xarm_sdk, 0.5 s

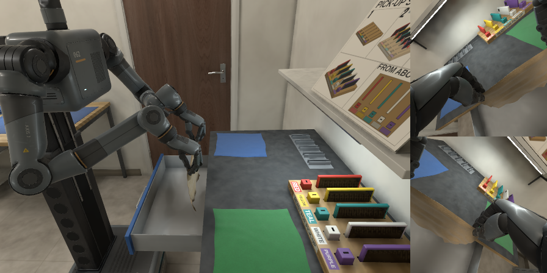R 478 -165 935, 0 0 -100, 100 -1 0, 0, tips 17 40 124, 24 53 125, 6 53 125, -13 47 121. L 480 33 935, -2 0 -100, -100 0 2, 0, tips 15 -36 124, 24 -49 124, 6 -50 126, -13 -48 121. Base. Camera 577 -812 1379, -6 89 -45, 100 4 -5
right.set_servo_cartesian([478.0, -164.8, 935.2, 179.9, -0.1, 89.5])
right.set_gripper_position(0)
right.move_thumb(16.9, 40.1, 124.1)
right.move_index(24.0, 53.2, 125.3)
right.move_middle(5.6, 52.6, 125.0)
right.move_ring(-12.6, 47.3, 121.2)
left.set_servo_cartesian([480.0, 33.4, 935.5, 179.0, 0.2, -90.1])
left.set_gripper_position(0)
left.move_thumb(14.9, -36.5, 124.5)
left.move_index(23.6, -49.0, 124.5)
left.move_middle(5.6, -50.4, 125.5)
left.move_ring(-12.6, -47.8, 121.1)
base.move(0.0, 0.0, 0.0)

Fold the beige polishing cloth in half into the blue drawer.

right.set_servo_cartesian([492.0, -166.5, 910.0, 179.9, -0.1, 89.5])
right.move_thumb(22.2, 75.6, 105.4)
right.move_index(21.9, 32.4, 115.1)
right.move_middle(5.6, 41.1, 119.1)
right.move_ring(-13.1, 48.0, 121.2)
left.set_servo_cartesian([494.6, 33.5, 910.7, 179.1, 0.2, -90.1])
left.move_thumb(22.0, -74.4, 105.9)
left.move_index(21.8, -28.4, 114.2)
left.move_middle(5.6, -38.1, 118.9)
left.move_ring(-13.1, -48.2, 121.1)
